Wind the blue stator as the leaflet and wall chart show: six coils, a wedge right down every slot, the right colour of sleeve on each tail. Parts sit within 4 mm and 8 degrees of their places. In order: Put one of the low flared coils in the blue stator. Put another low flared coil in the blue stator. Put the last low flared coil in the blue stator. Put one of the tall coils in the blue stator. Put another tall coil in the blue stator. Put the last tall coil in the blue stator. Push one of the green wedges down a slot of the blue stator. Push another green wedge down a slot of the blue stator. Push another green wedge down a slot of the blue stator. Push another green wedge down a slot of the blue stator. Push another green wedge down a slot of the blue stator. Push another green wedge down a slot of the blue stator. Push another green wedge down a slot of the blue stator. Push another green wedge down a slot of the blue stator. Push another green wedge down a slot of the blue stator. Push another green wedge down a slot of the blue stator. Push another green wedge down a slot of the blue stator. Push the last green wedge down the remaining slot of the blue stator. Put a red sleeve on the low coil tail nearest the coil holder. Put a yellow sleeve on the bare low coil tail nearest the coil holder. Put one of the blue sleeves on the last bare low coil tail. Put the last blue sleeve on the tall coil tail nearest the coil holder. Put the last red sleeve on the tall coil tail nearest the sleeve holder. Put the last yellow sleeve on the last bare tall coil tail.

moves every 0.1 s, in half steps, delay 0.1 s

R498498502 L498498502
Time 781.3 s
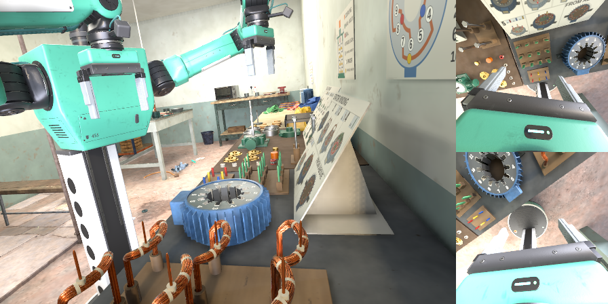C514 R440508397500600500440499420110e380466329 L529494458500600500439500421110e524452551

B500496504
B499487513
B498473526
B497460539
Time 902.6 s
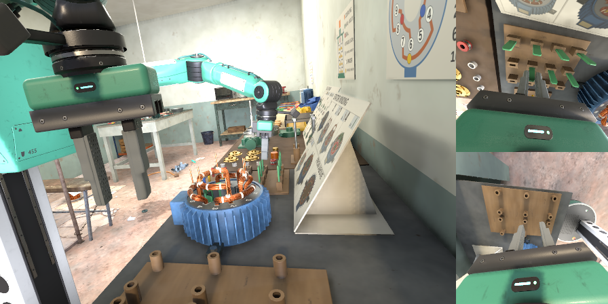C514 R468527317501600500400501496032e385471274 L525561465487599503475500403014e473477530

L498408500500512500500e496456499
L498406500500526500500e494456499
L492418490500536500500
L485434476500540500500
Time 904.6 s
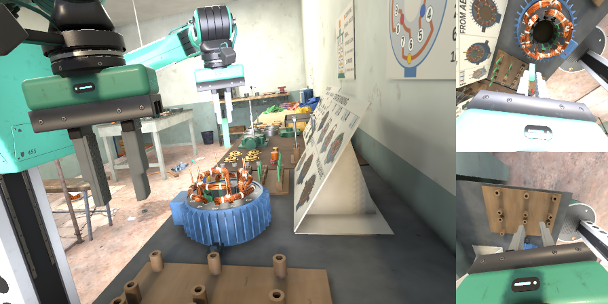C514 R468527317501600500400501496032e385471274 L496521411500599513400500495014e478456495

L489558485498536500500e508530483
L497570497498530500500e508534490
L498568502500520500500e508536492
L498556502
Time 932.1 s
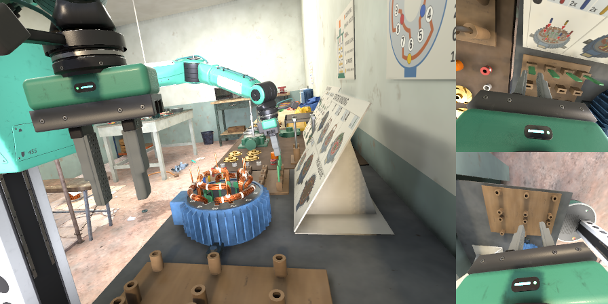C514 R468527317501600500400501496032e385471274 L539563475514599496475500403021e468478540

hold
hold
hold
L500498502500500500479
hold
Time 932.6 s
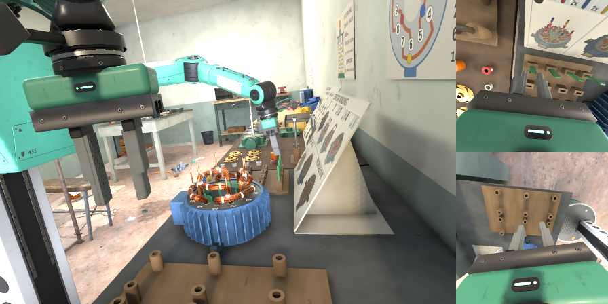C514 R468527317501600500400501496032e385471274 L539562475514599497475501403021e468477540

hold
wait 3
L498496500
L496492499
L497470497
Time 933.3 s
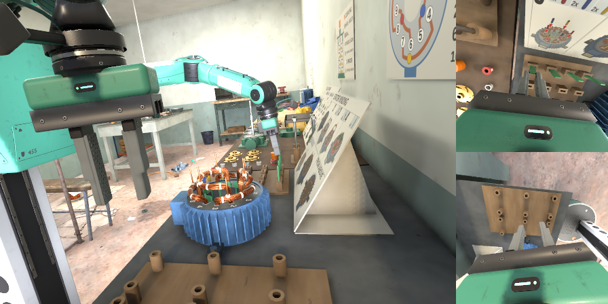C514 R468527317501600500400501496032e385471274 L539562475514599497475501403014e468477540

L498436498e498472500
L498406498e493456503
L495390497
L487400477
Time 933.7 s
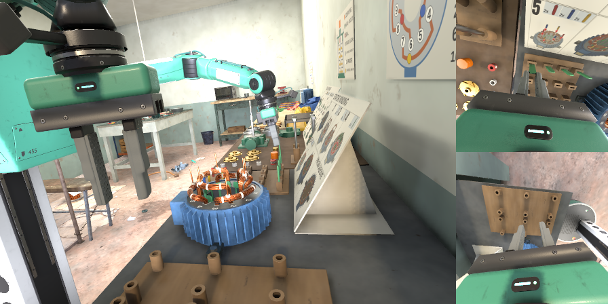C514 R468527317501600500400501496032e385471274 L539548475515599497475501403014e466469542

L471426445
L459454415e520472457
L452468401e524474448
L449472397e525478444
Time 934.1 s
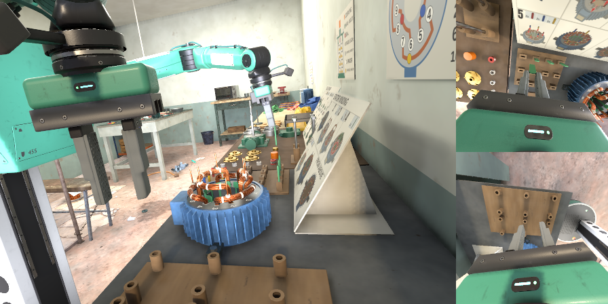C514 R468527318501600500400501496032e385471274 L534535465514599497475501403014e467464538

L449474399498500502500e523480442
L449476399
L449476397
L450474399e522484427
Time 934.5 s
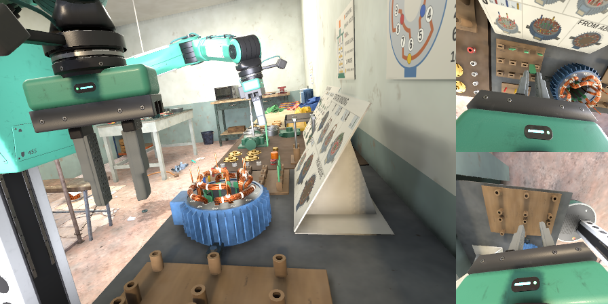C514 R468527317501600500400501496032e385471274 L523529443514599497476500403014e472459526

L449474397e520480420
L449474399e516480418
L450476399e515486415
L452474399e511486414
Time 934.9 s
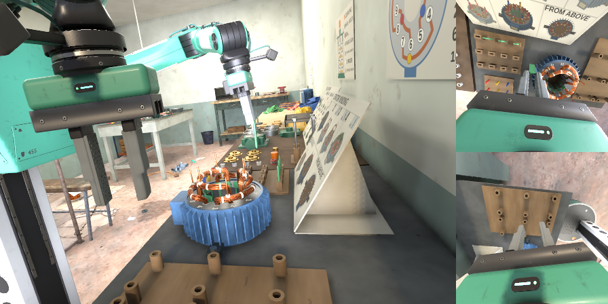C514 R468527317501600500400501496032e385471274 L513525421514599497475500403014e475455511

L450476401e507488411
L454494412498502502500e505496419
L467528435
L480558463
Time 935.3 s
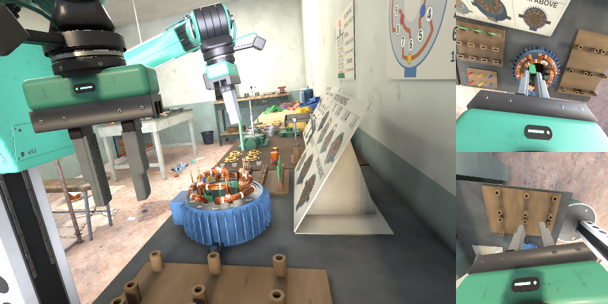C514 R468527317501600500400501496032e385471274 L503521400513599497475500403014e477452493

L491576486
L496574499
L497558503e506528489
L497538503
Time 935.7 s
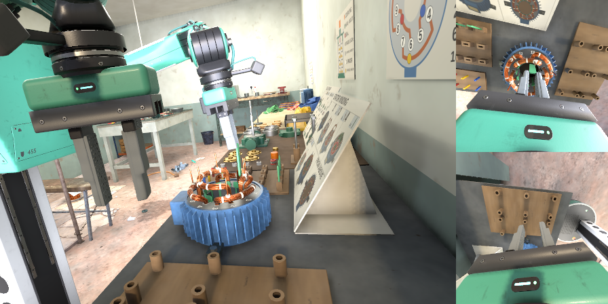C514 R468527317501600500400501496032e385471274 L500537395513599496475499403014e479460487

L498522502
L498514502
L499506504
hold
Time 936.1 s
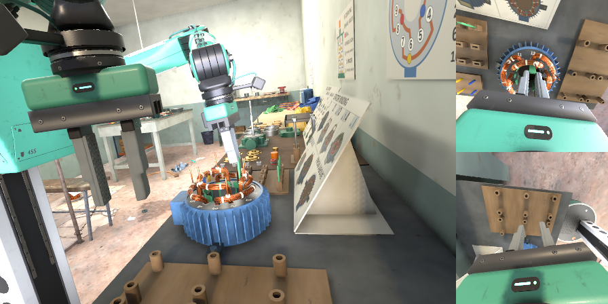C514 R468527317501600500400501496032e385471274 L500541395513599496475499403014e479462486

hold
L498498502
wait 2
L498502502
L498506502
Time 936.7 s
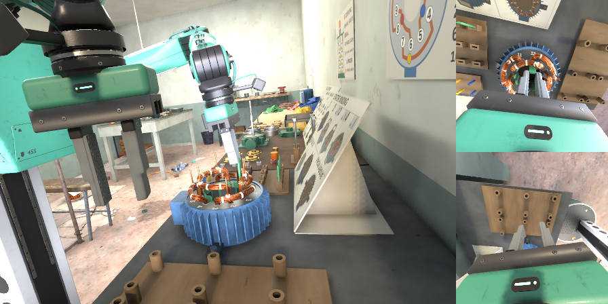C514 R468527317501600500400501496032e385471274 L500542395513599496475499403014e480462487

hold
L499500504
hold
hold
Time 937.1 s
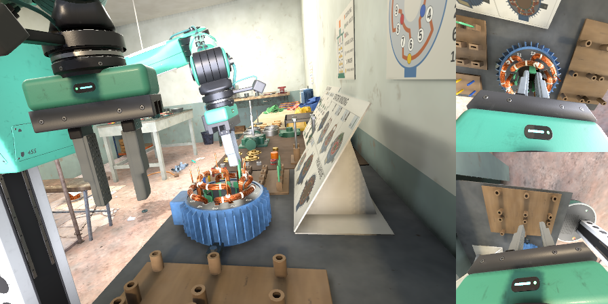C514 R468527317501600500400501496032e385471274 L500543395513599496475499403014e480463486

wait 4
L499498504
hold
hold
hold
L497502503502498498500
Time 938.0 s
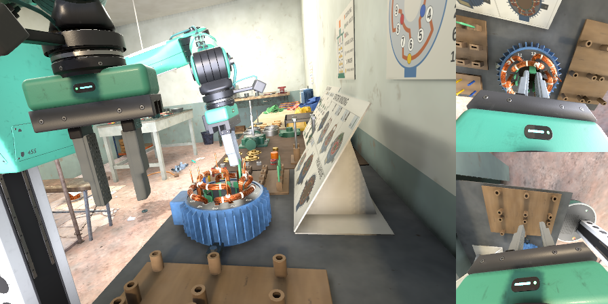C514 R468527317501600500400501496032e385471274 L500543395513599496475499403014e480463487

L497506503
L498512502
L500514502
L499510504
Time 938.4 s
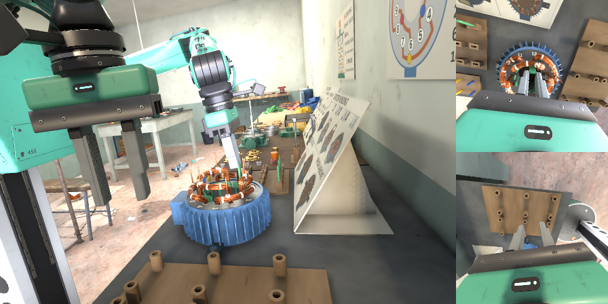C514 R468527317501600500400501496032e385471274 L500545395514599497476501403014e480463486

hold
hold
hold
L500508502
L500520502
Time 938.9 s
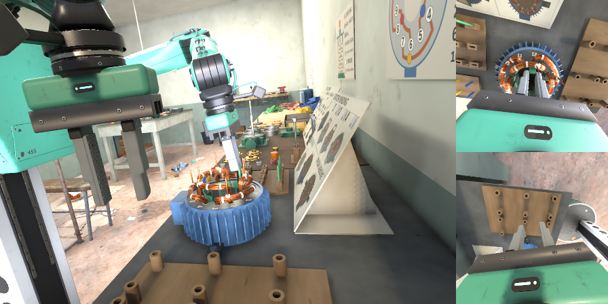C514 R468527317501600500400501496032e385471274 L500546395514599497475500403014e480464486

L498536502
L497546503500500498500
L497542503e503520488
L499530504
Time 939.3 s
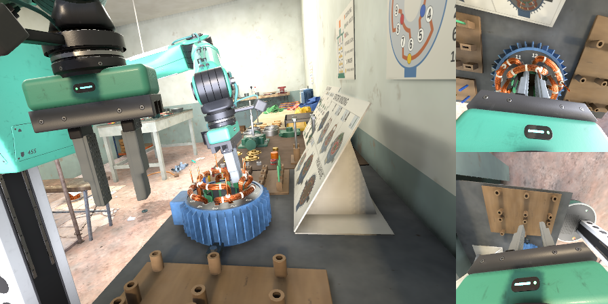C514 R468527317501600500400501496032e385471274 L500554395514599497475501403014e481468485

L500514502
hold
hold
hold
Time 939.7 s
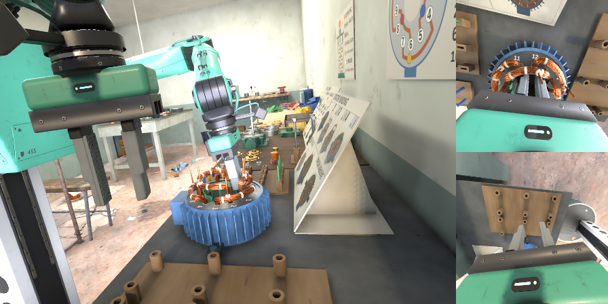C514 R468527317501600500400501496032e385470274 L500557395514599497476501403014e481470484

L499498504500500500510
L499498504500500500507
hold
hold
L498492502
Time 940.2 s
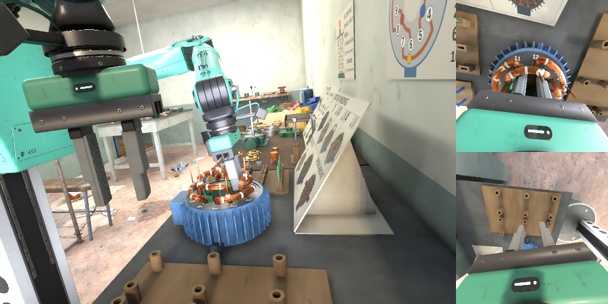C514 R468527317501600500400501496032e385470274 L501557395514599497476501403021e481470484

L496484501
L493460503
L491426504
L494406511e492452519
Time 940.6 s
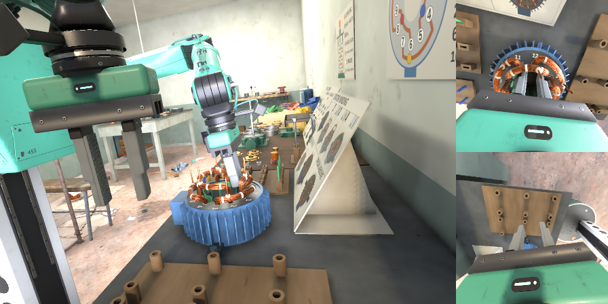C514 R468527317501600500400501496032e385470274 L500552395514599497476501403021e480466485

L501406525e490450526
L516438549e493468543
L536480578e496494563
L550510597
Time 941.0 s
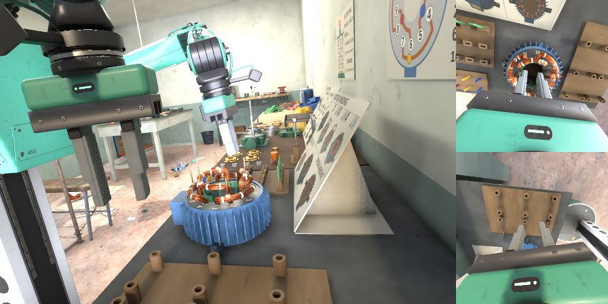C514 R468527317501600500400501496032e385471274 L502536402514599497475501403021e478458496

L553518602
L553518604
L553516604e488516573
L551516601e485512568
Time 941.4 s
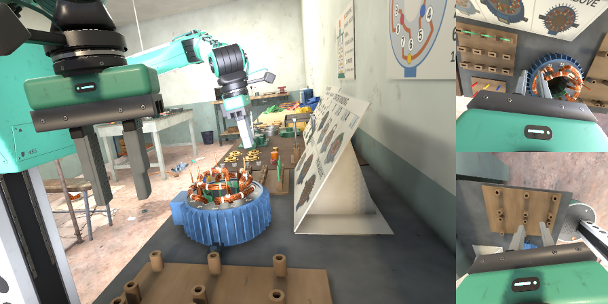C514 R468527317501600500400501496032e385471274 L512539421514599497476501403021e477462509

L553516602e483516566
L553518602500500500500e485524560
L555520604e483526558
L551518601e483518550
